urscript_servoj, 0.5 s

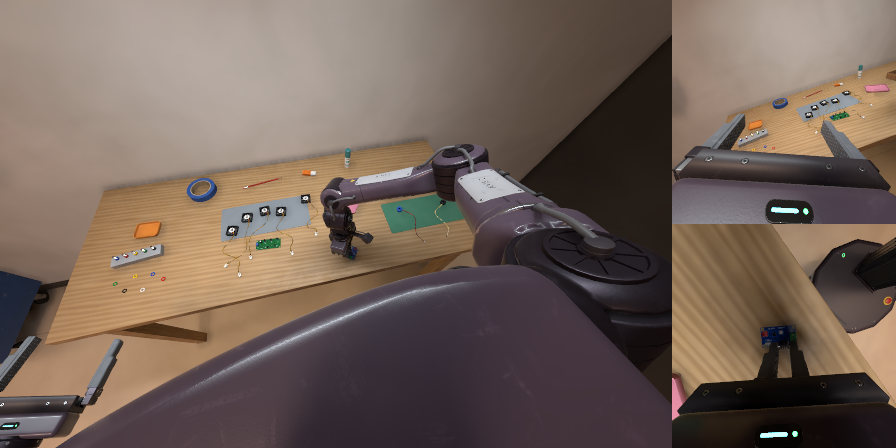R joints 61 34 -100 82 -70 -19 93, 399 -200 16, -13 -13 -98, -71 71 0, 15. L joints 44 117 -122 126 54 26 -133, 324 391 301, 91 -35 -20, -40 -86 -32, 110. Torso joints 861. Camera 116 -26 757, 47 -21 -86, -41 -91 0
servoj([1.0670, 0.5938, -1.7506, 1.4280, -1.2284, -0.3388, 1.6268]) # right
rq_move(219) # right
servoj([0.7702, 2.0384, -2.1336, 2.1976, 0.9363, 0.4502, -2.3289]) # left
rq_move(0) # left
set_torso([0.861])

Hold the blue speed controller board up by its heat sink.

servoj([1.0653, 0.5906, -1.7515, 1.4245, -1.2279, -0.3395, 1.6269]) # right
rq_move(254) # right
